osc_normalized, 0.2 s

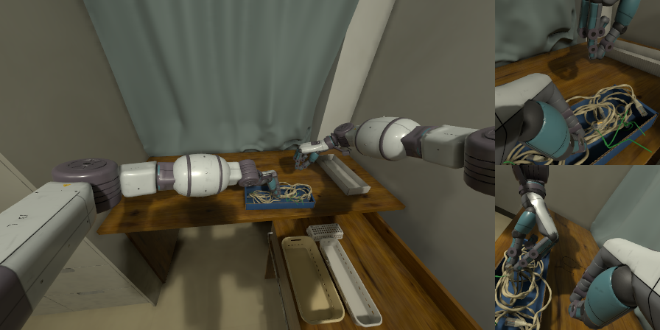R 859 -264 251, 5 26 -97, 23 94 26, 0, tips 21 48 153, 25 65 155, 8 54 85. L 747 -145 175, -12 -46 -88, -97 25 0, 0, tips 21 -48 154, 25 -66 156, 9 -56 79. Base. Head 0 36. Camera 173 0 750, 81 0 -58, 0 -100 0

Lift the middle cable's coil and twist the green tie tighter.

[0.000, 0.000, 0.000, 0.000, 0.000, 0.000, 1.00, 0.000, 0.000, 0.000, 0.000, 0.000, 0.000, 0.000, 0.000, 0.000, -0.001, 0.000, 0.010, 0.000, 0.000, 0.000, 1.00, 0.000, 0.000, 0.000, 0.000, 0.000, 0.000, 0.000, 0.000, 0.000, 0.000, 0.000, 0.000, 0.000, 0.000]
